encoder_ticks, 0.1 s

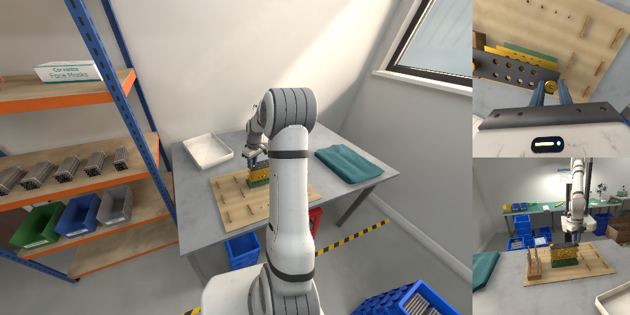R joints 9 29 100 0 51 -38, 590 -84 993, 0 0 -100, -49 87 0, 25. Torso joints 518. Base. Camera 7 131 1559, 75 -17 -64, -22 -98 0
2151,2376,3188,2049,2631,1611,25,518,0,0,2048

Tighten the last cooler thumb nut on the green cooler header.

2151,2376,3188,2051,2630,1912,0,518,0,0,2048
